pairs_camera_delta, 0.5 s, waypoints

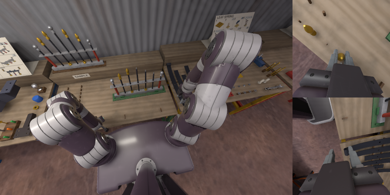R 248 9 712, 0 49 87, -18 -86 48, 46. L -409 197 857, -35 8 93, 74 -58 33, 24. Base. Camera 903, 0 -48 -87

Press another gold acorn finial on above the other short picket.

R: position x=+1 y=+0 z=+0 | L: position x=+83 y=-106 z=-130 rotation rx=+0.8 ry=+8.5 rz=+14.8 grip=-24 | base forward=+0 left=+0 turn_left=+0.0
